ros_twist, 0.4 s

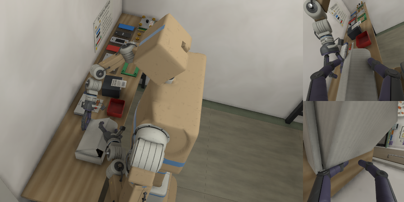R 386 -32 78, -3 76 -65, 0 65 76, 24, tips 0 -21 146, 0 20 146. L 248 -29 146, 40 -81 -44, -82 -10 -56, 68, tips 0 45 146, 0 -40 146. Base. Camera 18 675 1242, 4 -65 -76, -97 -21 13

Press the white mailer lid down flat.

right_twist: {linear: {x: 0.000, y: 0.001, z: 0.000}, angular: {x: 0.00, y: 0.00, z: 0.00}}
right_gripper: {position: 0.024}
right_thumb: {thumb_x: 0.000, thumb_y: 0.000, thumb_z: 0.000}
right_index: {index_x: 0.000, index_y: 0.000, index_z: 0.000}
left_twist: {linear: {x: 0.052, y: -0.001, z: -0.053}, angular: {x: 0.04, y: 0.26, z: 0.04}}
left_gripper: {position: 0.048}
left_thumb: {thumb_x: 0.000, thumb_y: -0.006, thumb_z: 0.001}
left_index: {index_x: 0.000, index_y: 0.000, index_z: 0.000}
cmd_vel: {linear: {x: 0.000, y: 0.000}, angular: {z: 0.000}}
